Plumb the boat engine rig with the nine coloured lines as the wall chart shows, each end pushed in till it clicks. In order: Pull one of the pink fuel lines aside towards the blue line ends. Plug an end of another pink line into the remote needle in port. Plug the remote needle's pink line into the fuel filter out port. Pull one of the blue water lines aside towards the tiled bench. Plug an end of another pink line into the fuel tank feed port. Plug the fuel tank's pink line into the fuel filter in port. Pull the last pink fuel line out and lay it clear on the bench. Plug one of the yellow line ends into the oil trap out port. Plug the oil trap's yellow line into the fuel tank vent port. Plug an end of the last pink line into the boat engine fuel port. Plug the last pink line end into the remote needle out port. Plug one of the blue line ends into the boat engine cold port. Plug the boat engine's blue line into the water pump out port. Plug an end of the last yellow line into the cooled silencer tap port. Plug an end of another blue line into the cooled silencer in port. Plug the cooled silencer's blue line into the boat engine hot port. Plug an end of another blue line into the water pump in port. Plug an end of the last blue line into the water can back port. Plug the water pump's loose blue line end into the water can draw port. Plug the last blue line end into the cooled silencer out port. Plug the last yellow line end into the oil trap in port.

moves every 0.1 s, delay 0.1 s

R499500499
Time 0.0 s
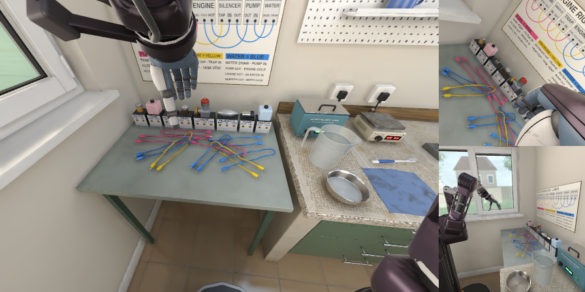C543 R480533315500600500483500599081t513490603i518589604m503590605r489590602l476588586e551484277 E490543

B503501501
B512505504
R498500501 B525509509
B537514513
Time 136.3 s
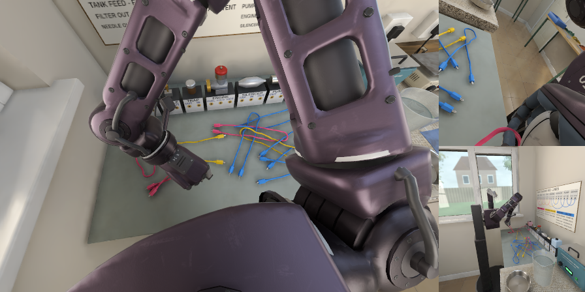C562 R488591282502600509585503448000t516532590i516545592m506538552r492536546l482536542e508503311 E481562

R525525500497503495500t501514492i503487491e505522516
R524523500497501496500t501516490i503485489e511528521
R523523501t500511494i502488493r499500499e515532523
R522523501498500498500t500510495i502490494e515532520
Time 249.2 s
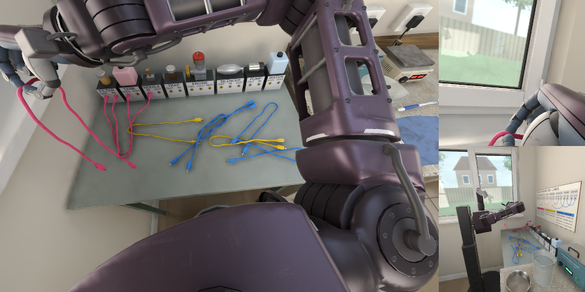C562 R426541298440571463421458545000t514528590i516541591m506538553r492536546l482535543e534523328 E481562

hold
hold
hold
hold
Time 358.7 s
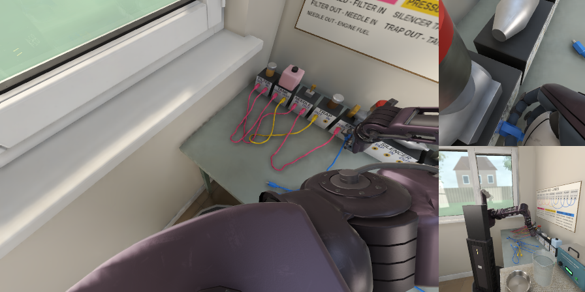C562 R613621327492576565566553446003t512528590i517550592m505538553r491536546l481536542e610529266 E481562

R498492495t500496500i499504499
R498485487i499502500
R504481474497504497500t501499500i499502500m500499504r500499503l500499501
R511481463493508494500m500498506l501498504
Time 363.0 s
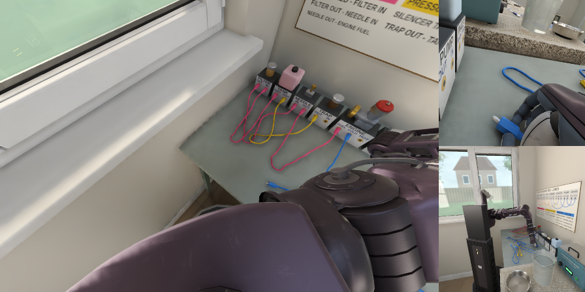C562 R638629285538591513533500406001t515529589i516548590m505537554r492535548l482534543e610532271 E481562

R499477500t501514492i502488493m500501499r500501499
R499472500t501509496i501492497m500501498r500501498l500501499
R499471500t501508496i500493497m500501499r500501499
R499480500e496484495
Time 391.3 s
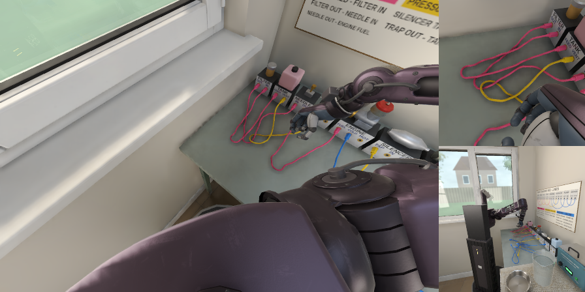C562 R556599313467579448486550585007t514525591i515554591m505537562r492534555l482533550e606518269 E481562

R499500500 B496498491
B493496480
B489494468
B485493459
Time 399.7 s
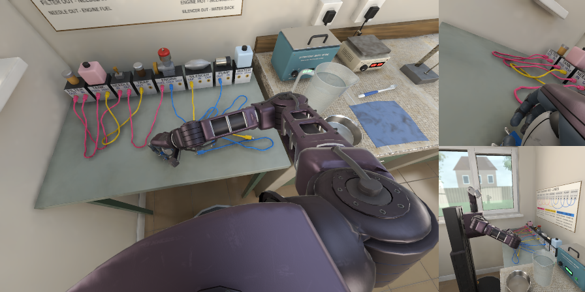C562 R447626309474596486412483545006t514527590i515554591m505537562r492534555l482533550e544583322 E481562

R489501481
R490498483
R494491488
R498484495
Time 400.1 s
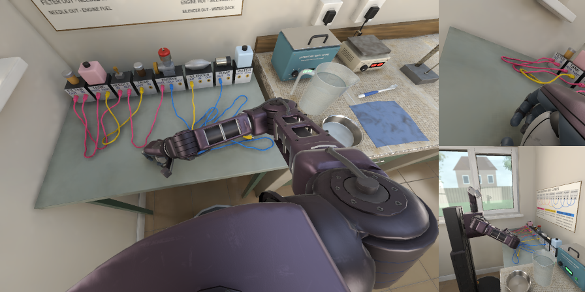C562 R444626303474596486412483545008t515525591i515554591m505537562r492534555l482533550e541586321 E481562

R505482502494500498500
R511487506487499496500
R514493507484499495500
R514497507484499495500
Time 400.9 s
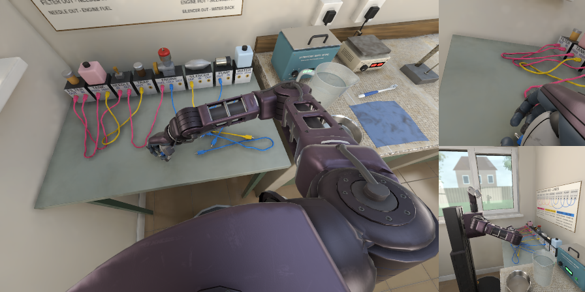C562 R450620305482591463411500545008t515525591i515554591m505537562r492534555l482533550e545576325 E481562

hold
R499505497511496495500e488495503
R498510495522491491500
R496512493528488489500
R497513494526489490500
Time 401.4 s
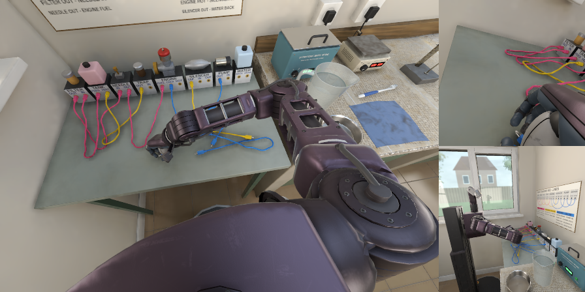C562 R450622304489596476408500540008t515525591i515554591m505537562r492534555l482533550e541575326 E481562

R499515496518492493500
R500516499
R502512504
R504507507
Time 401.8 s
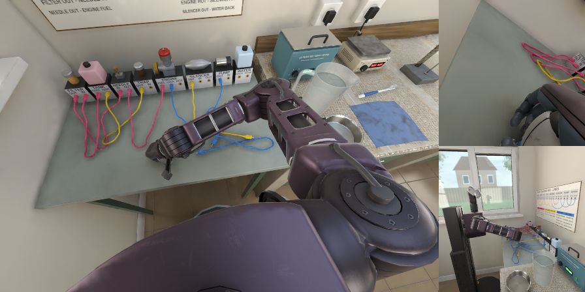C562 R450628304500600500405500530008t515525591i515554591m505537562r492534555l482533550e534576326 E481562

R505502509
R505500509
R504500509
R504500509
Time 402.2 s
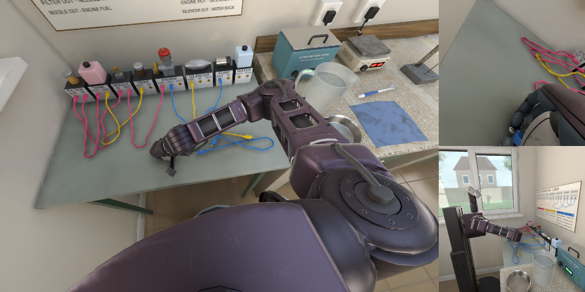C562 R452629308500600500405500530008t515525591i515554591m505537562r492534555l482533550e537575327 E481562

R505501509
R505502508i500500501
R502501505
hold
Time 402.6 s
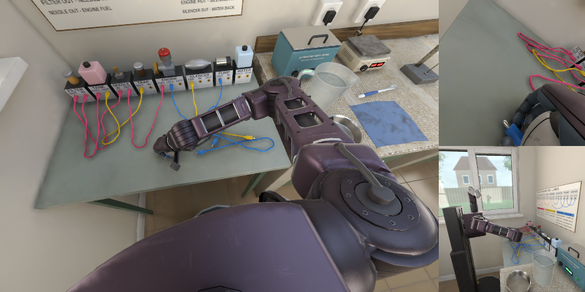C562 R454630311500600500404500530007t515525590i515553591m505537562r492534555l482533550e539574327 E481562

hold
R500501500t499501500i499501501
hold
R501501501500504500500i499502501
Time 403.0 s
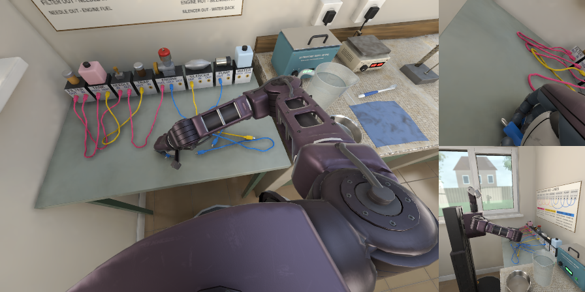C562 R454630312500600500404500530007t514525591i515553591m505537562r492534555l482533550e540573327 E481562

R502500503500511500500t500499500
R503500504500515499500
R503501503500515499500
R501502502501511500500
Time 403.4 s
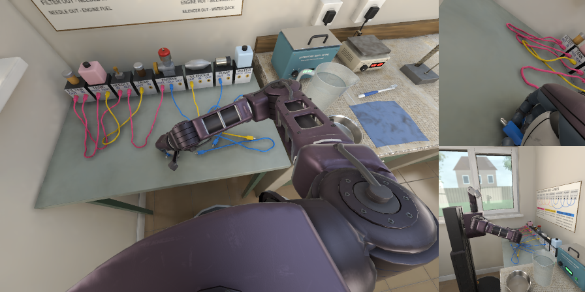C562 R455630313500600500410500543008t514525590i515554592m505537562r492534555l482533550e540575326 E481562

hold
hold
R500501500
hold
Rt500505500i500496501
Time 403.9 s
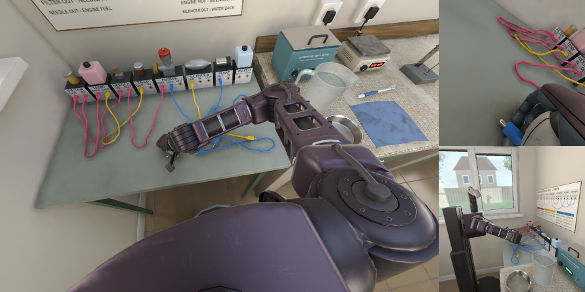C562 R456630313499600500413499549008t514524590i515554591m505537562r492534555l482533550e539577326 E481562

hold
R500502499i500495500
Rt501502498i501496498
Rt502511493i503488493m500500498r500500498l501500499
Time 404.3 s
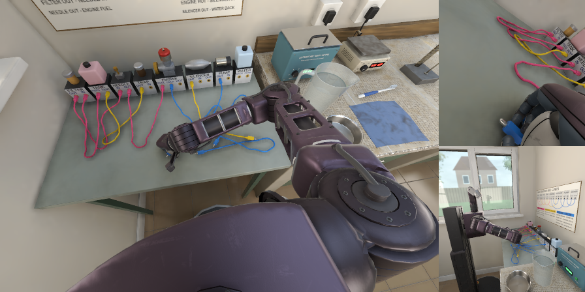C562 R456630314499600501413499549004t514527591i515551592m505537562r492534555l482533550e540577325 E481562

R500502499t503518488i504482488m500500497l501500498
Rt503520488i503482488r500500498
Rt503520489i502482489m500500498r500500498l501500498
Rm500500498r500500498l501500498
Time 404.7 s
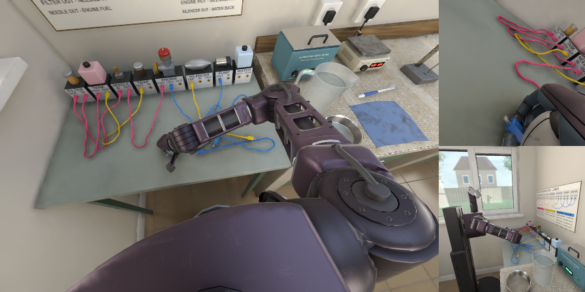C562 R456630313500600501413499549000t515531588i516547590m505537558r492534553l482533548e539577325 E481562

Ri504482488m500500498r500500498
Rt502519489i504482487m500500498r500500498l500500498
hold
R499500499i504482487m500500498r500500498l500500498
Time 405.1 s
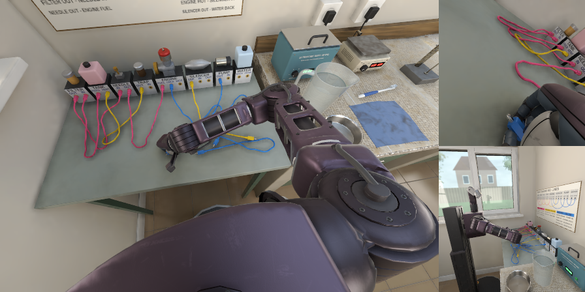C562 R456630313500600501413499549000t515533588i516546590m505538555r492534551l483533546e539577325 E481562

R499496498
R497490496
R492484489t503519487i504483486r500501498l500501499
R487481482e480488505
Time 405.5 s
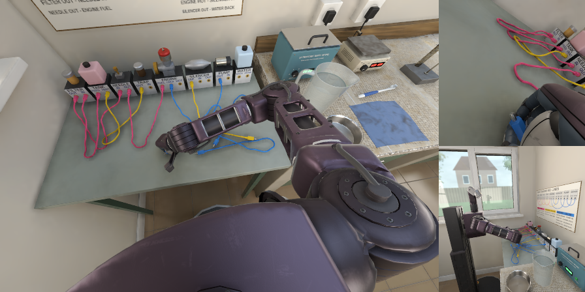C562 R454627312500600500413499549000t516535589i516543590m505538552r492534549l482533544e538576326 E481562

R483481478t503520486i504482485e472480507
R483481478r500501499l500501499e469474507
R489488485i505481484e479481504
R496495493t503520485e492491502
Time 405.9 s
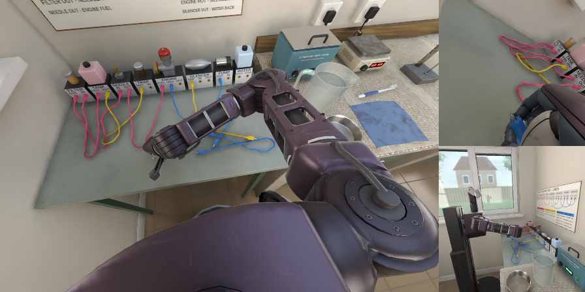C562 R449620305500600501413499549000t516535589i516543591m505538552r492535547l482535543e529570328 E481562

Rt503521485r499501500
Ri505481483
hold
R494503498498505501500e494501499
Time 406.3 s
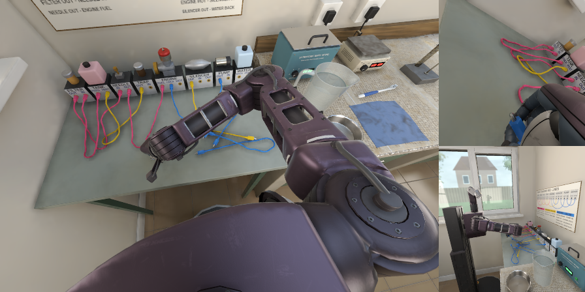C562 R449620304500600500413500549000t515535590i516543592m505538552r491536547l482535543e527567328 E481562

R485508496495514503500i505480482e482501497
R477513495493521505500e473502495
R474514494492523507500e469501493
R477515495493521507500t504521484e473502493
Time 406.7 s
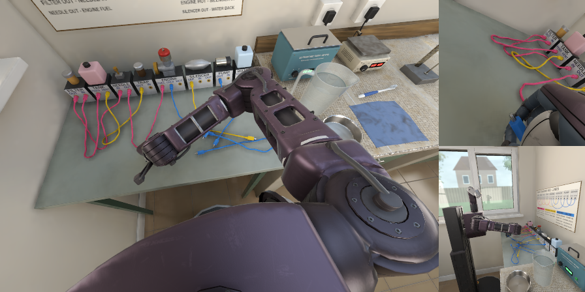C562 R441624302493599492427500569000t515536590i516543592m505538552r491536547l482535543e518568326 E481562

R483515496496515505500e479501494
R490512497497509503500e486502495
R496506498499504501500e494500498
hold
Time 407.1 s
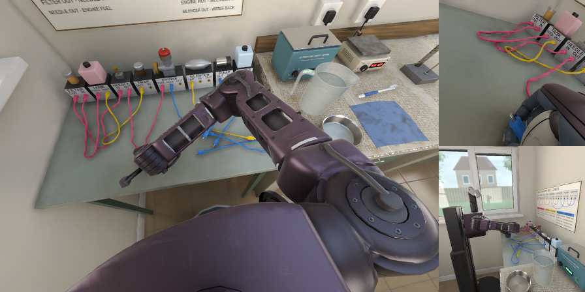C562 R437629301487598489438500579000t515536590i516543592m505538552r491536547l482535543e512568325 E481562

hold
hold
Rt503520486i504481487
Rt502512497i501493501m500496508r500499502l500500501
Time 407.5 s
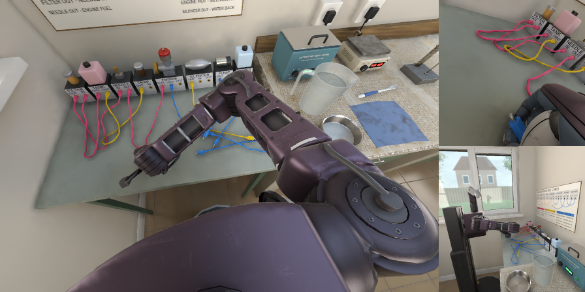C562 R437629301487599489439500579000t515536590i516543592m505538552r491536547l482535543e512568324 E481562

Rt499492512i498515514m499504533r500495519l503494508
Rt498466514i499538513m498534550r499513547l502499532
Rt495459509i501540509m499549544r497546551l498524546
Rt497467502i502537500m501550528r498558532l489554533
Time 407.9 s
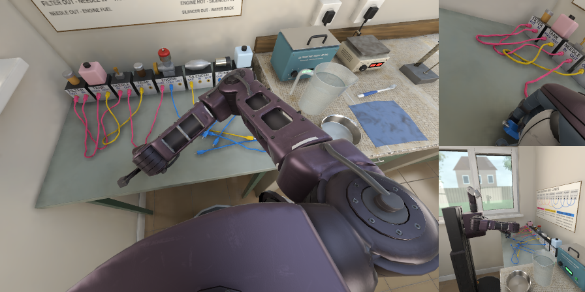C562 R436626302485598490438499579019t514520605i516559607m504545592r491537584l486529565e511568326 E481562

Rt499476496i502518496m499538511r499543508l493549512
Rt501490497m499524502r500532500l499528497
Rm499514499r500528498l501510496
R498508503m499509500r499528496l501506497
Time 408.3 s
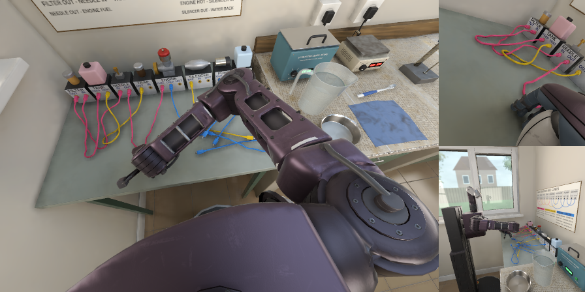C562 R436626302486599492439497579081t512490603i518585605m503586605r491572603l476583589e510567326 E481562

R501498505m500503500r498522496e504487505
R506488507m500501501r498507498e506476508
R510481509r499496501e511474509
R511482506r500493502e512482507
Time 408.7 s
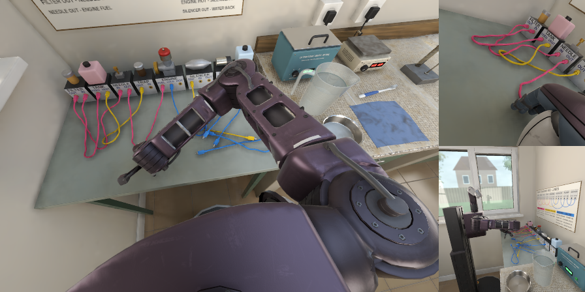C562 R439622303486599490439499579081t512489603i518586605m503590605r489596600l477587586e513561327 E481562

R506489503i500503499
hold
hold
hold
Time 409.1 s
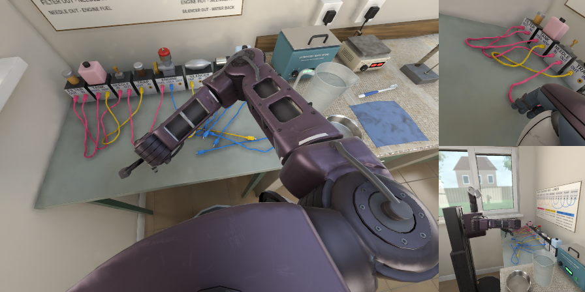C562 R440620304487599489439500579081t512489603i518588605m503590605r489591602l477587586e515558328 E481562

R500500499
Rm500498500
Ri498501499m500483499r500491502l500499501
Ri496501499m500462488r500469497l501481506
Ri496501499m501454469r501449476l504455497
Rm502467464r502456455l506449473
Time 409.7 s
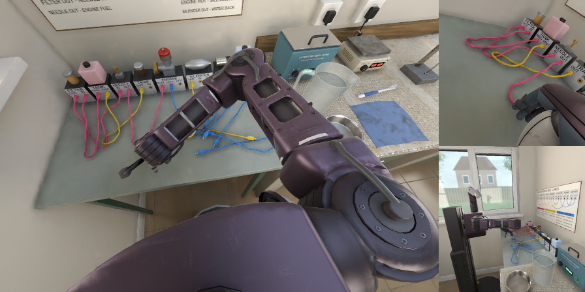C562 R441620304487599489438500579071t512489603i515586605m503560598r490567601l477574591e515558328 E481562

Rm501486474r501478460l504468462
Rr501496479l501491470
Rm500499494r501500497
Rr500500498l500501496
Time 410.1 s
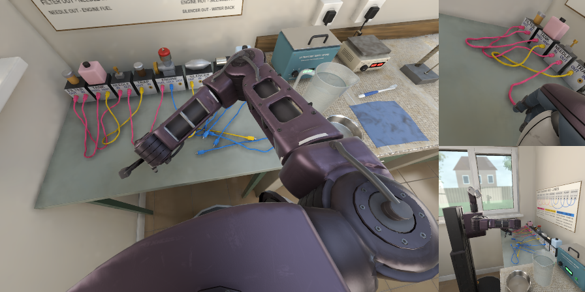C562 R441620304487599489438500579059t512489603i513585605m505537566r491534557l482532553e515558328 E481562

R502499502499499501500t500507501i499496499l501501498
R511498509498497504500t500513498i499489491
R520496516496495506500t500516491i500488490l500500499
R525495520495494506500t500514487i500490487
